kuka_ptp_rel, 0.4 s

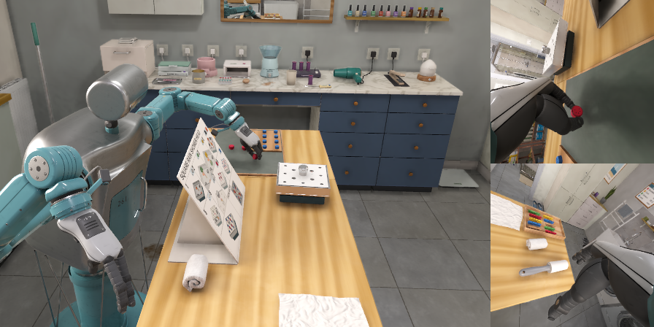R joints 145 84 -82 95 -106 105 -148, 465 -553 1072, 0 0 -100, 87 -50 0, 96, tips 15 -12 123, 21 106 124, 4 106 125. L joints 105 102 -84 127 72 -53 -7, 483 455 866, 22 36 -91, -86 50 0, 6, tips 16 -32 124, 16 -63 124, 6 -44 65. Torso joints 135. Base. Camera 836 -1047 1588, -23 87 -44, 97 26 1

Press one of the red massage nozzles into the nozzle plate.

L: PTP_REL {A1 0.51, A2 -3.20, A3 1.97, A4 -13.10, A5 22.93, A6 -4.43, A7 -11.03}
L: GRIP(0.0)
L: SET_thumb({thumb_x -0.7, thumb_y -1.0, thumb_z 0.2})
L: SET_index({index_x -0.5, index_y 2.0, index_z -0.2})
L: SET_middle({middle_x 0.0, middle_y -0.5, middle_z -0.9})
